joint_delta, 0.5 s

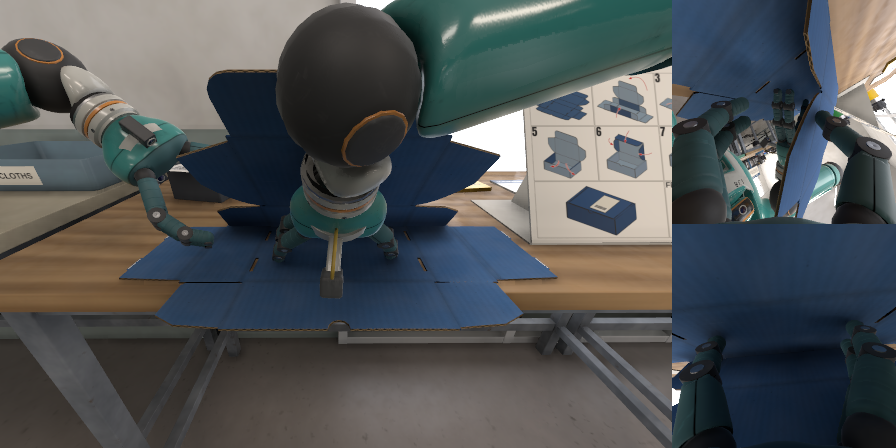R joints 99 36 -91 117 35 -87 23, 486 -5 20, 63 2 -78, 2 100 4, 126, tips 0 -76 145, 12 75 146, -12 74 147. L joints 56 52 -23 91 -76 81 -13, 501 135 73, -11 -76 -64, 73 -49 47, 73, tips 0 44 145, 12 -46 147, -12 -46 147. Torso joints 417. Base. Head -1 26. Camera 191 -2 199, 90 -1 -43, -2 -100 0

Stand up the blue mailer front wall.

R494502495497496512499492t500507503i500494502m500500500 L493425537364639414739487t500493498i500506500m500506500 B500500500
